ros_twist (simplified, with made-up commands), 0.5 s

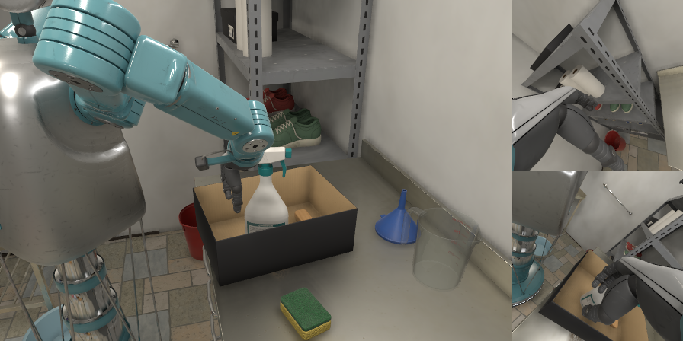R 140 -417 207, 0 0 -100, 68 73 0, 37, tips 15 20 124, 23 72 125, 4 71 125. L 497 -23 574, 0 0 -100, -100 0 0, 96, tips 15 12 123, 21 -106 124, 4 -106 125. Camera -421 -840 640, 74 49 -46, 54 -84 -3

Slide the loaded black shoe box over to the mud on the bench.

right_twist: {linear: {x: 0.005, y: 0.005, z: 0.019}, angular: {x: 0.00, y: 0.00, z: 0.00}}
right_gripper: {position: 0.036}
right_thumb: {thumb_x: 0.000, thumb_y: 0.000, thumb_z: 0.000}
right_index: {index_x: -0.003, index_y: 0.000, index_z: 0.000}
right_middle: {middle_x: 0.000, middle_y: 0.000, middle_z: 0.000}
left_twist: {linear: {x: 0.000, y: 0.000, z: 0.000}, angular: {x: 0.00, y: 0.00, z: 0.00}}
left_gripper: {position: 0.096}
left_thumb: {thumb_x: 0.000, thumb_y: 0.000, thumb_z: 0.000}
left_index: {index_x: 0.000, index_y: 0.000, index_z: 0.000}
left_middle: {middle_x: 0.000, middle_y: 0.000, middle_z: 0.000}
